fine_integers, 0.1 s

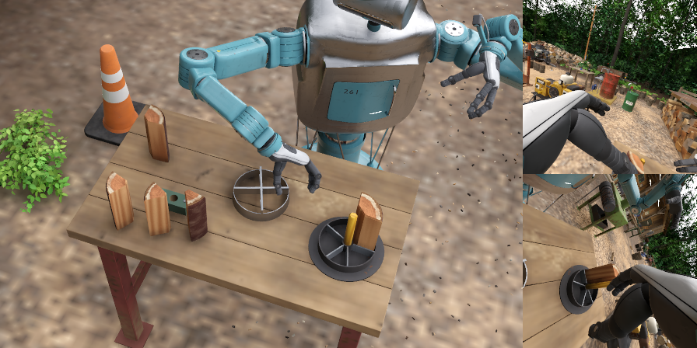R 563 -261 1003, 42 5 -91, -8 100 2, 67, tips 16 6 125, 21 87 126, 5 88 126. L 465 138 1208, 31 -82 -49, -95 -29 -11, 96, tips 15 12 123, 21 -106 124, 4 -106 125. Base. Camera 1598 -474 2391, -61 7 -79, 8 100 3
56345,-26132,100300,-1036,27025,487,6667,1554,580,12466,2146,8715,12569,463,8778,12560,46458,13765,120782,18340,-14476,11688,9600,1514,1193,12311,2122,-10561,12426,408,-10614,12531,0,0,0

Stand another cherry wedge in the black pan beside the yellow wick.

55519,-31885,100469,35,27122,330,6689,1559,530,12464,2142,8737,12568,466,8800,12563,46498,13762,120792,18347,-14471,11682,9600,1514,1192,12311,2123,-10561,12426,408,-10614,12531,-5,8,1
